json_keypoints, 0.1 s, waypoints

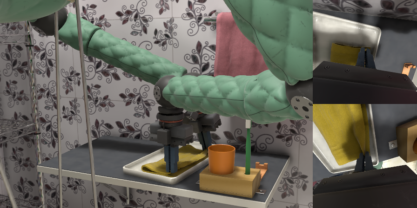R 530 -38 30, -1 0 -100, 4 -100 0, 4. L 742 -27 29, 28 -7 -96, 2 -100 8, 4. Camera -339 -650 410, 78 59 -19, 60 -80 -3
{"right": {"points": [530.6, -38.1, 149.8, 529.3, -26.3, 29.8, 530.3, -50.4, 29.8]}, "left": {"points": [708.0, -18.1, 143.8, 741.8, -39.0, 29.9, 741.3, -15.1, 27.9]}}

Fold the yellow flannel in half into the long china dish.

{"right": {"points": [530.5, -37.9, 150.2, 528.8, -10.4, 30.2, 531.1, -66.4, 30.3]}, "left": {"points": [707.5, -18.0, 143.4, 742.2, -54.6, 31.0, 741.1, 1.2, 26.4]}}
